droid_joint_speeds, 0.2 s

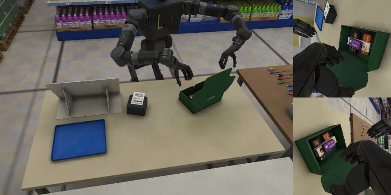R joints 63 45 -51 92 96 -74 -84, 526 -172 1021, 49 11 -87, -35 93 -8, 64, tips 15 7 124, 21 86 125, 4 87 125, -12 87 121, -28 88 109. L joints 88 49 -87 84 118 -59 -102, 553 183 1020, 54 -14 -83, 43 90 12, 64, tips 15 -7 124, 21 -86 126, 4 -86 125, -13 -87 121, -28 -90 109. Torso joints 336. Base. Camera 1231 -879 1843, -60 38 -71, 52 86 2

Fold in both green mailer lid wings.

[0.12, -0.28, 0.00, -0.40, 0.01, -0.11, -0.85, 0.33, 0.000, 0.000, 0.000, 0.000, 0.000, 0.000, 0.000, 0.000, 0.000, 0.000, 0.000, 0.000, 0.000, 0.000, 0.000, -0.06, -0.22, 0.16, -0.19, -0.04, -0.05, -0.65, 0.33, 0.000, 0.000, 0.000, 0.000, 0.000, 0.000, 0.000, 0.000, 0.000, 0.000, 0.000, 0.000, 0.002, 0.008, 0.002, 0.000, 0.000, 0.000, 0.00]
